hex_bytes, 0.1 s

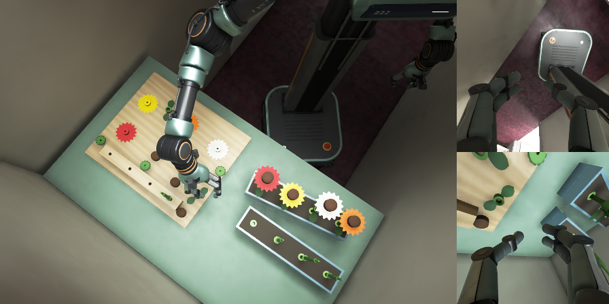R -56 1036 139, 34 86 -38, 94 -30 16, 29, tips 0 -23 145, 12 23 146, -12 22 146. L 689 1180 589, 3 100 0, -100 3 -3, 39, tips 0 29 145, 12 -28 147, -12 -28 147. Base. Camera 1168, 1 97 25, 100 -1 0

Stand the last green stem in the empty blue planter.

8506FF7928597C088FC5B800800800800800800800800800800800800800800800AF7800800800800800800800800800800800800
